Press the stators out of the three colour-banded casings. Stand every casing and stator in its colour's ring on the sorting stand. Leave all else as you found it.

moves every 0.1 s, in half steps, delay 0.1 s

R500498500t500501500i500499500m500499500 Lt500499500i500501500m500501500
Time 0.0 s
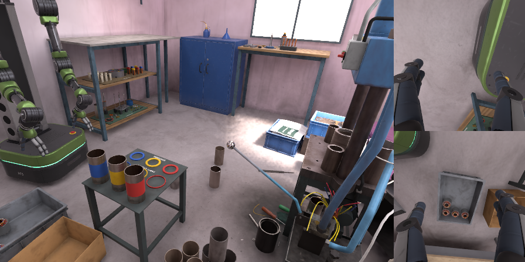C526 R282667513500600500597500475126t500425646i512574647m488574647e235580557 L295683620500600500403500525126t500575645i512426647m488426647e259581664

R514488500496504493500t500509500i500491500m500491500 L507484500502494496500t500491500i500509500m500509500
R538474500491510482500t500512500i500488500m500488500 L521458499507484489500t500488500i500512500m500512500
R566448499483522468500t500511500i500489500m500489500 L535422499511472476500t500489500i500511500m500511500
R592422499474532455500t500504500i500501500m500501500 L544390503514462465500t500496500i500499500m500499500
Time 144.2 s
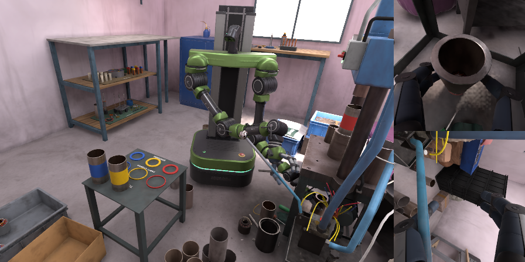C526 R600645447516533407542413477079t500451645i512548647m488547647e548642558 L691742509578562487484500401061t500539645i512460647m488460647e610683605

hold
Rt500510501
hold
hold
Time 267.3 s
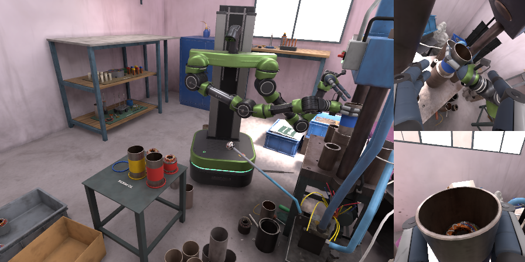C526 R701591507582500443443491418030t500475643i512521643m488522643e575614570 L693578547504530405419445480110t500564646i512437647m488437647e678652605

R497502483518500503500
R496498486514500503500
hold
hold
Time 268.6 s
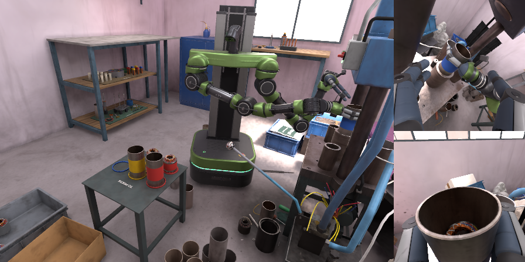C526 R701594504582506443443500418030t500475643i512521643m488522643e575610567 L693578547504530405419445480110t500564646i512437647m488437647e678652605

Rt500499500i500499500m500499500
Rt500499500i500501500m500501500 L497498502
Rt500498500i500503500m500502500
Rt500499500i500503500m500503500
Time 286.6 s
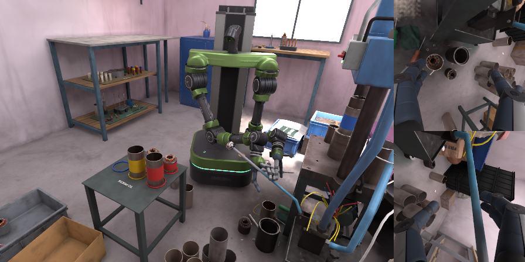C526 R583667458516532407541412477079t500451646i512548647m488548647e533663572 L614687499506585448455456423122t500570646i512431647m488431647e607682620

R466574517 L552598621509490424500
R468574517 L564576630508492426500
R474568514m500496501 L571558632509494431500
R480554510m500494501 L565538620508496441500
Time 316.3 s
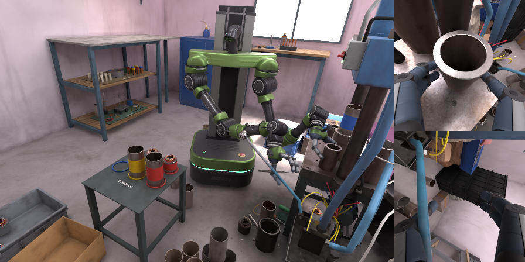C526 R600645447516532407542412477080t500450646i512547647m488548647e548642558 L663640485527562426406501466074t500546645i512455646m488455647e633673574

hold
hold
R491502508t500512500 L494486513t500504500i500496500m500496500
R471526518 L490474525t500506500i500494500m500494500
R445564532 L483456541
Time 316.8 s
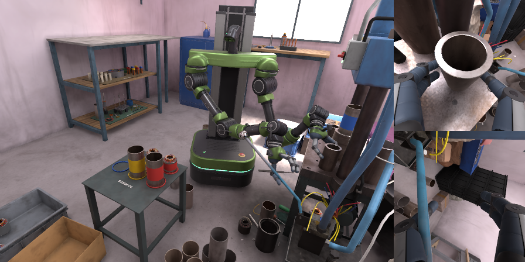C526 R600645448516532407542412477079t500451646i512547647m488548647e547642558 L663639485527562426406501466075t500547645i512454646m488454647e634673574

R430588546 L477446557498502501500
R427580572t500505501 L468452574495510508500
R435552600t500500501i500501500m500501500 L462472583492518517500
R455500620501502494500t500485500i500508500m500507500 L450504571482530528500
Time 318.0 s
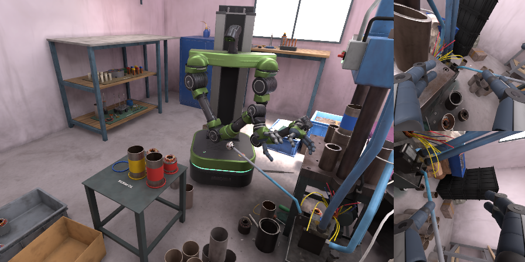C526 R596629480529521407501402478093t500444646i512555647m488554647e539661573 L635639495492525403404473501086t500552645i512449646m488449647e613682602

R585356553521480428500 L486496443487484454500
R594366559528476431500 L501492464494488468500
R604378565533472432500
R618396568541468437500
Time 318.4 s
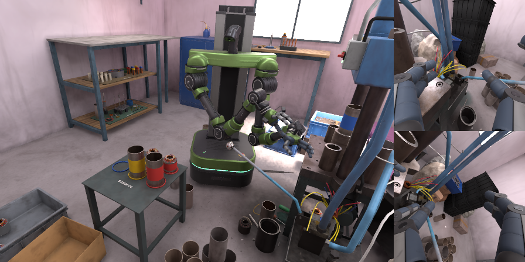C526 R610606488545515412465412467093t500444646i512555647m488555647e545653567 L630639485505515401400498494086t500552645i512449646m488449647e611682603

R631414569548464441500
R641434570554462447500 L500498500
R647452569556462453500
R653470567557462460500
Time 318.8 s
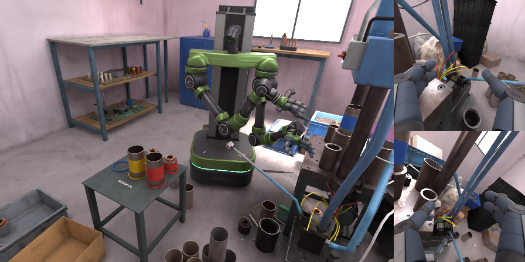C526 R627593497562516423449435445093t500444646i512555647m488555647e552643563 L630639485507514401400500493086t500552645i512449646m488449647e612682602

R657482567557464462500
R659492566558468464500
R655498563553474464500
R635502554545480470500
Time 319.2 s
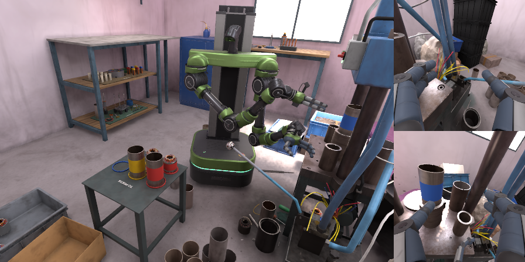C526 R656587509582521446452472417093t500444646i512555647m488555647e559635563 L630639484507514401400500493086t500552645i512449646m488449647e612682602

R607502544533486474500
R566502527520492483500
hold
R510500505
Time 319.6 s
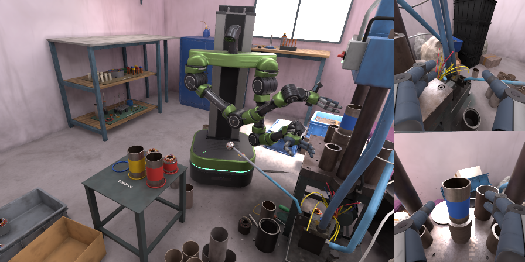C526 R675587517589518458458498409093t500444646i512555647m488555647e565630566 L630639484507514401400500493086t500552645i512449646m488449647e612682602

hold
hold
hold
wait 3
L498500501
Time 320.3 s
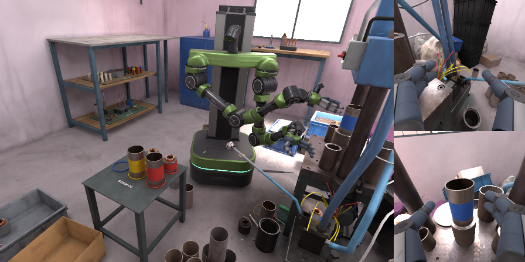C526 R676588517589517459458500409093t500444646i512555647m488555647e565630566 L630639484507514401400500493086t500552645i512449646m488449647e612682602

hold
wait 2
R519506493
R540514485
R554520478
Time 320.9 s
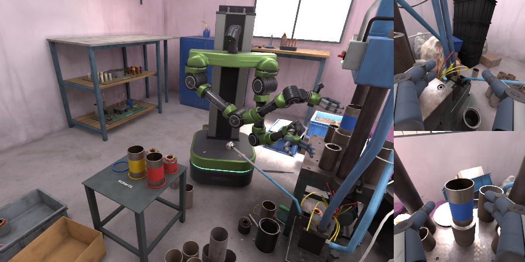C526 R677588517589517459458500409093t500444646i512555647m488555647e565630566 L630639484507514401400500493086t500552645i512449646m488449647e612682602

R558520476
R555520475
R550516478
R540514482
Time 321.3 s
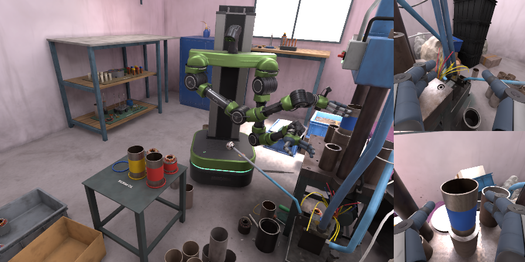C526 R686591513590517459458500409093t500444646i512555647m488555647e568623565 L630639484507514401400500493086t500552645i512449646m488449647e612682602

R529510486
R517506494
hold
hold
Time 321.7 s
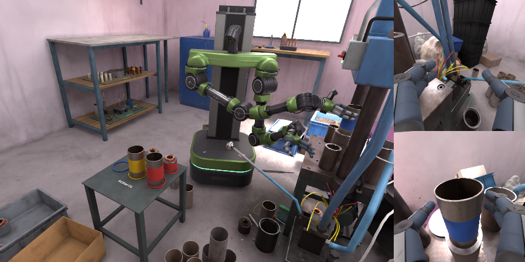C526 R692594510589517459458500409093t500444646i512555647m488555647e571617564 L630639484507514401400500493086t500552645i512449646m488449647e612682602

Rt500504500i500497500m500496500
Ri500496500m500495500
Rt500505500
Rt500505500i500496500m500495500
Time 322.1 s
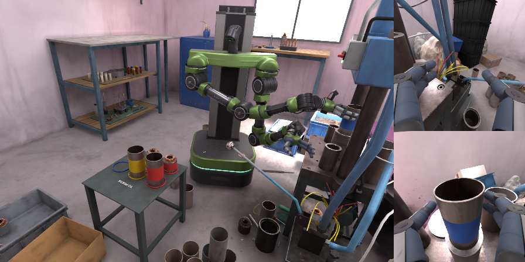C526 R692594510589517459458500409087t500447646i512553647m488551647e571617565 L630639484507514401400500493086t500552645i512449646m488449647e612682602

Rt500505500i500496500m500495500
Rt500505500i500496500m500495500
Rt500505500i500496500m500495500
Rt500505500i500496500m500501500
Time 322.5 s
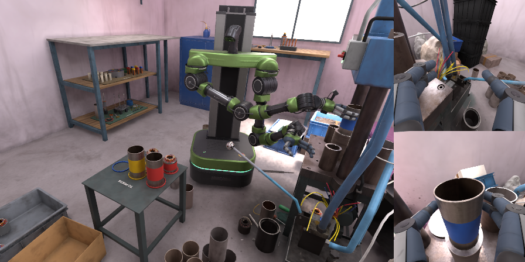C526 R692594510589517459458500409078t500453646i512548647m488547647e571617565 L630639484507514401400500493086t500552645i512449646m488449647e612682602

Rt500505500i500496500m500501500
Rt500500499i500500499
Rt500513499i500490500m500489500
Rt500526495i500479498m500477498
Rt500537490i500469495m500469495
hold
Rt500537489i500468494m500468494
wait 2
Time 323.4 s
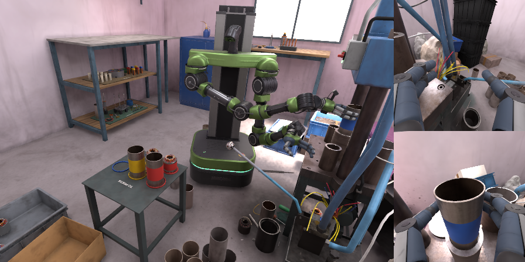C526 R692594510589517459458500409070t500459645i512546646m488546647e571617565 L630639484507514401400500493086t500552645i512449646m488449647e612682602

hold
hold
R496496500
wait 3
R498488501
R498478501
R497464502
R493450504 L496498500501500497500
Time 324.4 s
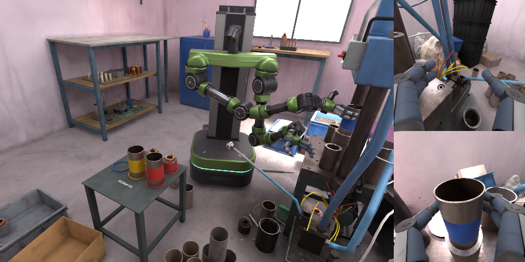C526 R692593510589518459458500409070t500459645i512546646m488546647e571617564 L630639484507514401400500493086t500552645i512449646m488449647e612682602

R475448513 L474506495506504494500
R449450520 L445520492511508488500
R405456522506492494500 L409544491522512482500
R364460517511486491500 L384566495532512475500
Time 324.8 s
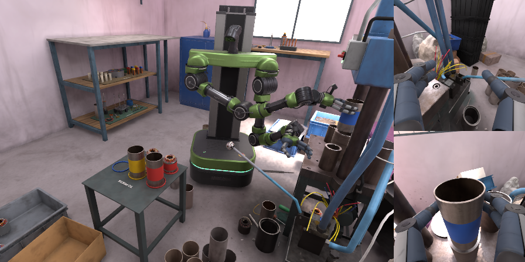C526 R688586511590517459458500409070t500459645i512546646m488546647e571617564 L625641483505518402400504496086t500552645i512449646m488449647e612682602

R334470507514480489500 L378592508541508472500
R321482501514478489500 L389610522549500469500
R316494497514480492500 L424626540555488471500
R317502494510482494500 L460636553556474472500
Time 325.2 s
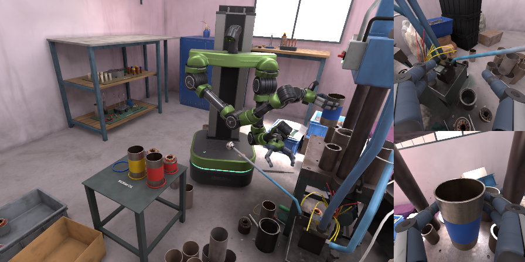C526 R663582513594515469467509406070t500459645i512546646m488546647e560630560 L607657485506538408402520502086t500552645i512449646m488449647e609683604

R316510492506486494500 L503638562553460476500
R316514492504490495500 L538636564547450480500
R316520492502492496500 L567630562540442485500
R319524493 L588624558531436490500
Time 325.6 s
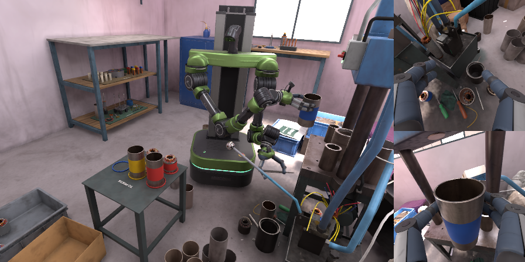C526 R634584512596513476474514404070t500459645i512546646m488546647e545642556 L608680494530560426407534489086t500552645i512449646m488449647e609683612

R320528495500498500500 L601618552525434494500
R320530495498502501500 L607616546518434498500
R319530497498506501500 L611614542510434501500
R319532497498510501500 L612616536503436505500
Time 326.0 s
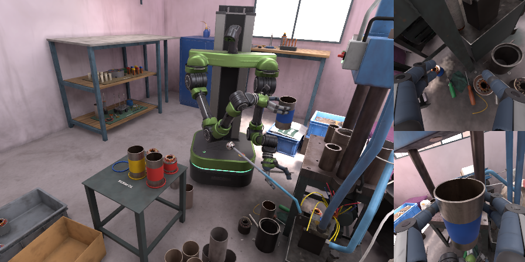C526 R606589511596513477475513404070t500459645i512546646m488546647e529651555 L625699503555568451417540462086t500552645i512449646m488449647e609682618

R320532499498512501500 L614618532498436508500
R320532499499516503500 L616618527493438511500
R321532501498520504500 L615620522488438515500
R321532501498524504500 L616620520485440517500
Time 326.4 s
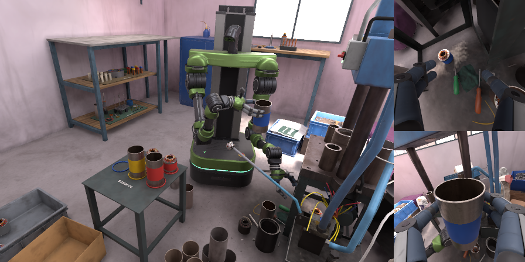C526 R577594511594514469468512406070t500459645i512546646m488546647e512659558 L643719508565570472433536435086t500552645i512449646m488449647e607682620

R321532504497528502500 L620618515478440518500
R321530504498532501500 L623616513474442519500
R321528504498536501500 L628612509469440519500
R322526505497540502500 L629604507465442520500
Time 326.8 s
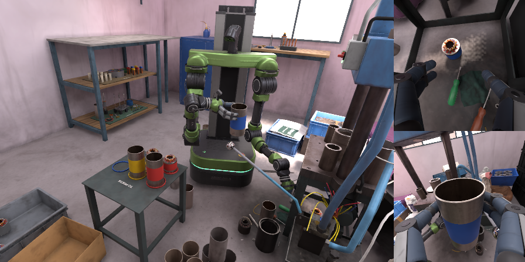C526 R549600511588515455453510412070t500459645i512546646m488546647e496666564 L662738511565575486455522413086t500552645i512449646m488449647e606682616

R322522505497544502500 L616584505467448516500
R322520505497548502500 L598560502470460512500
R321518508498552501500 L564534500480474506500
R321514508497554499500 L535514499
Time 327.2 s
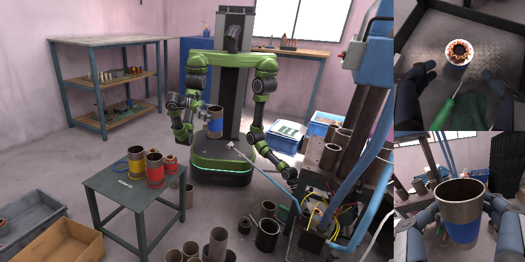C526 R520604512574515435434508426070t500459645i512546646m488546647e484670574 L680751511561579490479503402086t500552645i512449646m488449647e609683607

R321512508496556500500 L513504499496494500500
R321510508494558499500
R321508508493560500500
R322508510493560500500
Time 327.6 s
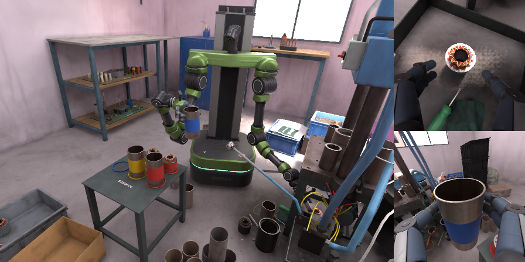C526 R492606513551514415414506449070t500459645i512546646m488546647e475673585 L683753511561579490483500401086t500552645i512449646m488449647e610683605

R322508510493560500500
R321510508493558500500
R322514505494558501500
R322518503494558501500
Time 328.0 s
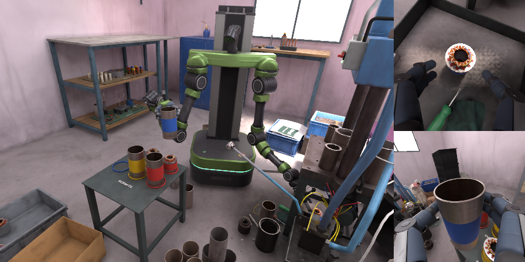C526 R463608514522510403403505478070t500459645i512546646m488546647e470675594 L683753511561579490483500401086t500552645i512449646m488449647e610683605

R324526497495556503500
R327536490497552502500
R333552477499548503500
R343568464503546501500
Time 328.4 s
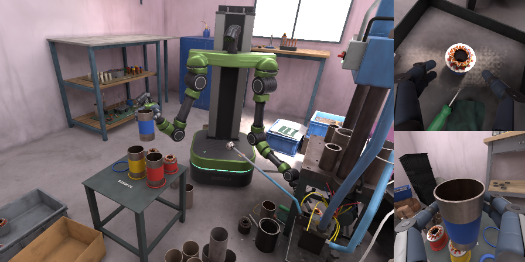C526 R435612514493508401400503507070t500459645i512546646m488546647e467675599 L683753511561579490483500401086t500552645i512449646m488449647e610683605

R360588446506540501500
R381602435510534501500
R414602434513524501500
R443590439513516501500
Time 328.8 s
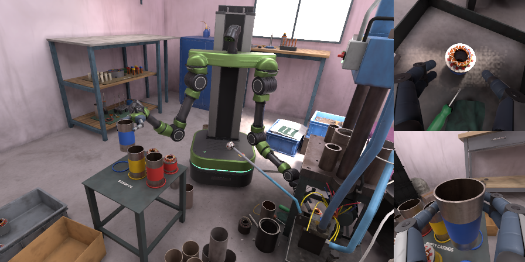C526 R412627505473511404404502528070t500459645i512546646m488546647e467675599 L683753511561579490483500401086t500552645i512449646m488449647e610683605

R469570451510510501500
R484552463507506500500
R492532476
hold
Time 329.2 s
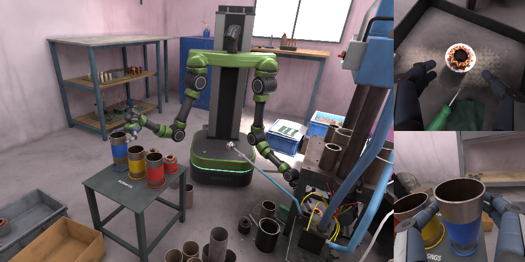C526 R406639498467517407406501533070t500459645i512546646m488546647e468675597 L683753511561579490483500401086t500552645i512449646m488449647e610683605

hold
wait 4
R504494502
R504492502 L500502500
hold
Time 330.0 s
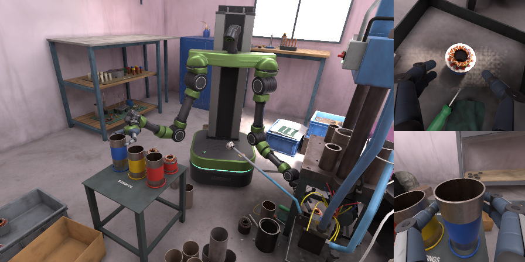C526 R406640497467517407406500534070t500459645i512546646m488546647e468675597 L683753511561579490483500401086t500552645i512449646m488449647e610683605

hold
hold
R502512499 L511512498
R503528498 L521524496
R503536498 L530536495
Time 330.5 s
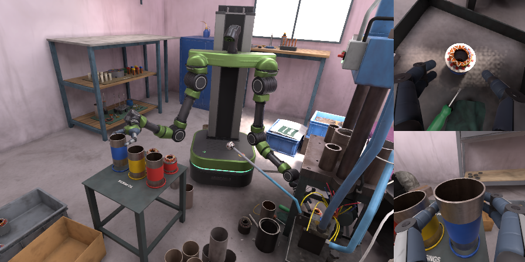C526 R406640497467517407406500534070t500459645i512546646m488546647e468675597 L683753511561579490483500401086t500552645i512449646m488449647e611683605

R502530499 L533538496
R501520502 L535540495
R501516502t500528494i500476497m500476497 L535540495
Rt500510499i500492500m500492500 L530534495
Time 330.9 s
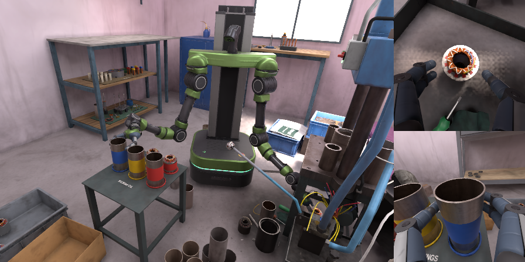C526 R406646496467517407406500534070t500459645i512546646m488546647e471676598 L688759510561579490483500401086t500552645i512449646m488449647e614682600

Rt500499500i500501500m500501500 L522528498
Rt500498500i500502500m500502500 L513516499
Rt500497500i500503500m500503500
Rt500497500i500504500m500504500
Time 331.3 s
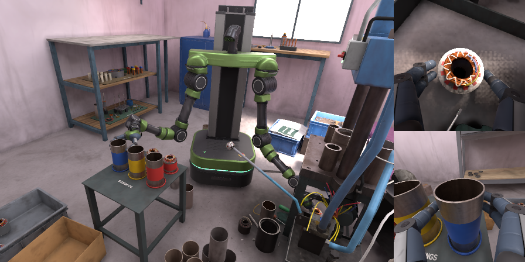C526 R406647496467517407406500534074t500456645i512548647m488548647e471676599 L692764510561579490483500401086t500552645i512449646m488449647e617681596

Rt500491500i500505500m500505500 Lt500496500i500505500m500504500
Rt500493500i500502500m500503500 Lt500495500i500506500m500505500
Rm500499500 Lt500495500
Ri500499500m500498500 Lt500495500i500506500m500505500
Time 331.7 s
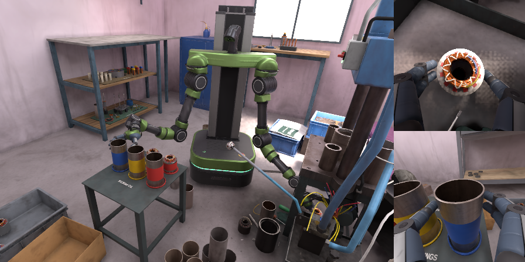C526 R406647496467517407406500534085t500449645i512552647m488552647e471676599 L692764509561579490483500401080t500550645i512452646m488452647e617681595

Rt500500501 Lt500495500i500505500m500505500
Ri500499500 Lt500495500i500505500m500505500
Lt500495500i500505500m500505500
Lt500495500i500505500m500505500
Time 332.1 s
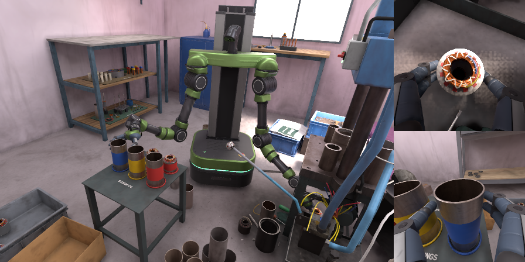C526 R406647496467517407406500534086t500448645i512551647m488551647e471676599 L692764509561579490483500401069t500544645i512458646m488457647e617681595

Lt500501500i500505500m500505500
Lt500501500i500500501m500505500
Lt500493500i500505500
Lt500477496i500515498m500514498
Lt500464490i500526494m500524495
Lt500462488i500528493m500528493
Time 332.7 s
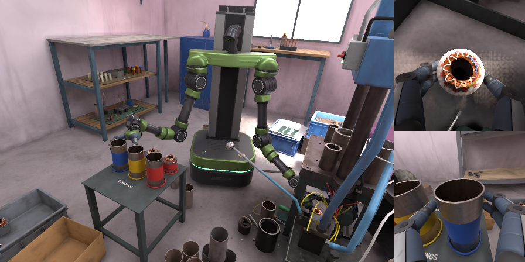C526 R406647496467517407406500534085t500448646i512551647m488551647e471676599 L692764509561579490483500401063t500542646i512461647m488461647e617681595

Lt500462488i500530493m500530493
Lt500463488
hold
hold
hold
R500500500
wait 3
R505496516t500495500i500504500m500505500 L498490504
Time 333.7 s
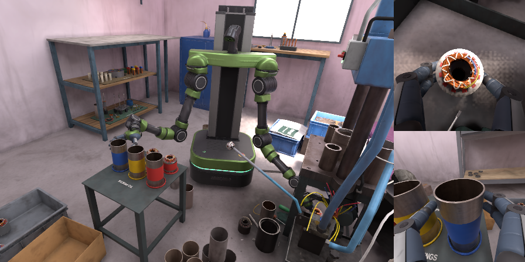C526 R406647496467517407406500534085t500448646i512551647m488550647e471676599 L692764509561579490483500401061t500540645i512462647m488462647e617681595

R510490531i500505500 L493480504
R518482555m500505500 L487462506500502500500
R521472574 L478440502502504499500
R506452596495498492500 L451410493507516496500
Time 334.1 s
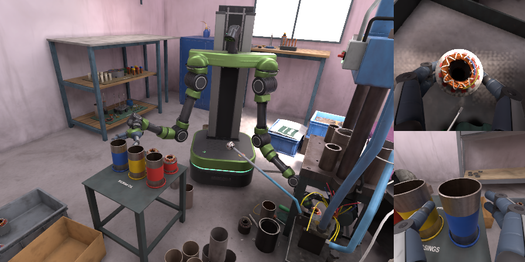C526 R408646501467517407406500534094t500444646i512555647m488555647e472677600 L691763510560579490483501401061t500539645i512461647m488461647e616682597

R479432610490496480500 L413388489516528492500
R443414609484490467500 L384378488522536491500
R418406599483486461500 L368378493525538491500
R419416581486484462500 L363384503525536491500
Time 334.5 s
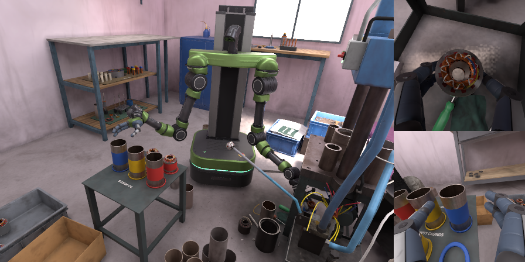C526 R406637516470516406406509532095t500444646i512555647m488556647e471678605 L680749509561578488471508405061t500539645i512461647m488461647e610683605

R438434563492486468500 L361388511525536491500
R463460539494490480500 L359392520524534492500
R484480520497494488500 L358394525523532495500
L358396530521530496500
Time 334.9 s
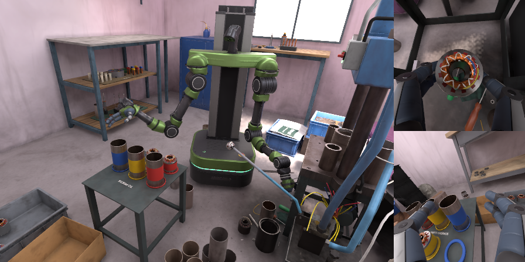C526 R396625527481514403407530523095t500443646i512556647m488556647e458672606 L655730511562577486452524416060t500539645i512461647m488461647e606682615

R499496503 L359398534520530494500
L356402538518530496500
L355404539517530497500
L352408538515530498500
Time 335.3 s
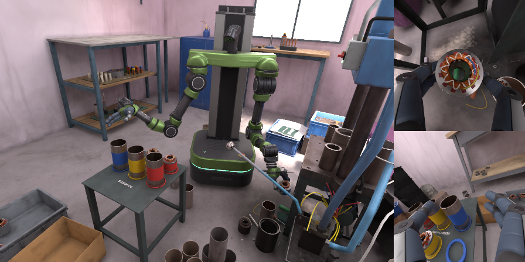C526 R395625527482514403408531522095t500444646i512556647m488556647e456672606 L636717515562577485441533426060t500539645i512462647m488461647e608682622

L350412535512532500500
L348418532511534503500
L343424528509536504500
L340432522508536505500
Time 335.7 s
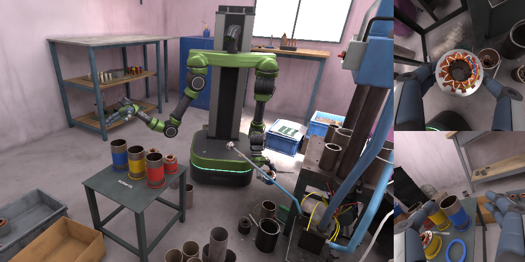C526 R395625527482514403408531522095t500443646i512556647m488556647e456672606 L612703521560577480430538440060t500539645i512462647m488461647e612681622

L336438520508538505500
L334444517507540507500
L331448513505540508500
R501498502 L330452512504540510500
